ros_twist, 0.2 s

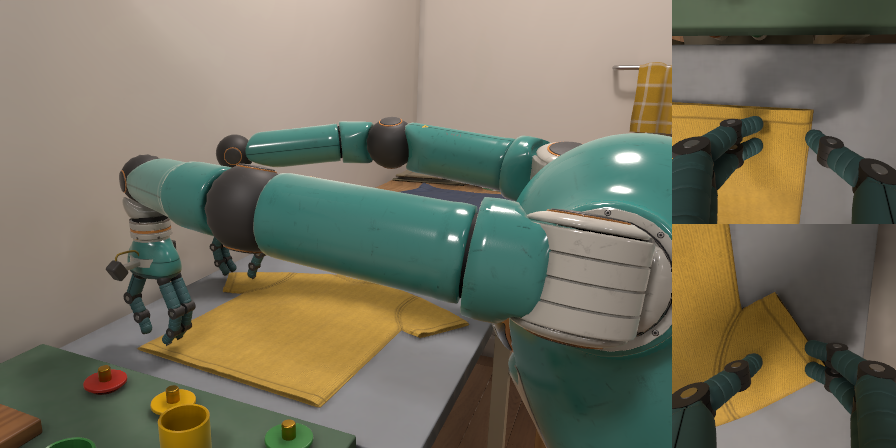R 695 -247 33, 1 -1 -100, 99 -15 2, 40, tips 0 -29 145, 12 28 146, -12 28 146. L 672 49 35, -1 1 -100, 99 -17 -1, 39, tips 0 29 145, 12 -27 147, -12 -28 147. Base. Camera 130 736 425, 33 -91 -26, -94 -34 -1

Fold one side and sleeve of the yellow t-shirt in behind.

right_twist: {linear: {x: 0.000, y: 0.000, z: -0.003}, angular: {x: 0.00, y: 0.00, z: 0.00}}
right_gripper: {position: 0.040}
right_thumb: {thumb_x: 0.000, thumb_y: 0.000, thumb_z: 0.000}
right_index: {index_x: 0.000, index_y: 0.000, index_z: 0.000}
right_middle: {middle_x: 0.000, middle_y: 0.000, middle_z: 0.000}
left_twist: {linear: {x: 0.000, y: 0.001, z: -0.003}, angular: {x: 0.00, y: 0.00, z: 0.00}}
left_gripper: {position: 0.040}
left_thumb: {thumb_x: 0.000, thumb_y: 0.000, thumb_z: 0.000}
left_index: {index_x: 0.000, index_y: 0.000, index_z: 0.000}
left_middle: {middle_x: 0.000, middle_y: 0.000, middle_z: 0.000}
cmd_vel: {linear: {x: 0.000, y: 0.000}, angular: {z: 0.00}}
